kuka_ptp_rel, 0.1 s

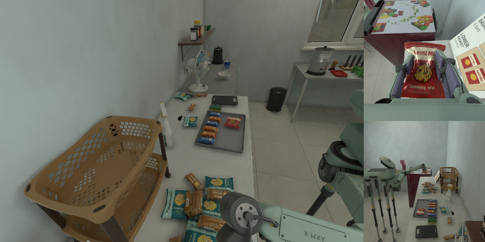R joints -82 110 78 75 126 92 -71, 671 576 1136, 10 81 -58, 99 -12 0, 50. Torso joints 618. Base. Camera 694 570 1627, 24 -79 -56, -97 -24 -7

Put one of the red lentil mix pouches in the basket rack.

PTP_REL {A1 -0.78, A2 -1.51, A3 -0.99, A4 4.28, A5 -0.69, A6 -3.49, A7 1.96}
GRIP(49.6)
